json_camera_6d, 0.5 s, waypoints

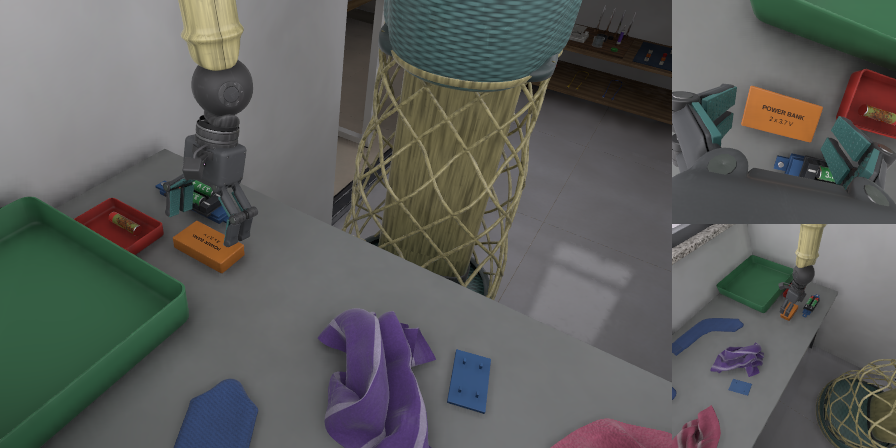R -209 4 878, -20 88 44, -84 -38 38, 112. Camera 626, 6 -77 -63
{"arm": {"position": [-0.209, 0.004, 0.878], "rotation": [-0.502, 0.290, -0.815, -0.841, -0.383, 0.382], "gripper": 0.112}}

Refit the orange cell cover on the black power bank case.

{"arm": {"position": [-0.213, 0.037, 0.905], "rotation": [-0.501, 0.286, -0.816, -0.842, -0.379, 0.384], "gripper": 0.112}}
